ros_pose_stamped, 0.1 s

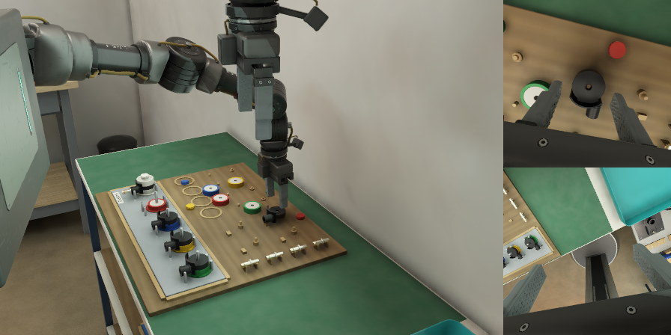R 456 -30 1308, 0 0 -100, 0 -100 0, 110. L 622 472 895, 6 2 -100, 25 -97 0, 62. Base. Camera 317 -689 1539, 18 89 -42, 98 -21 -1
right_pose: {position: {x: 0.4556, y: -0.0300, z: 1.3084}, orientation: {x: 1.000, y: 0.000, z: 0.000, w: 0.000}}
right_gripper: {position: 0.1100}
left_pose: {position: {x: 0.6224, y: 0.4716, z: 0.8951}, orientation: {x: -0.992, y: -0.125, z: -0.032, w: 0.004}}
left_gripper: {position: 0.0617}
base: {forward: 0.0000, left: 0.0000, turn_left: 0.000}

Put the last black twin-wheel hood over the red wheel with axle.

right_pose: {position: {x: 0.4558, y: -0.0304, z: 1.3083}, orientation: {x: 1.000, y: 0.000, z: 0.000, w: 0.000}}
left_pose: {position: {x: 0.6227, y: 0.4710, z: 0.8924}, orientation: {x: -0.992, y: -0.125, z: -0.033, w: 0.005}}
base: {forward: -0.0001, left: 0.0000, turn_left: 0.000}
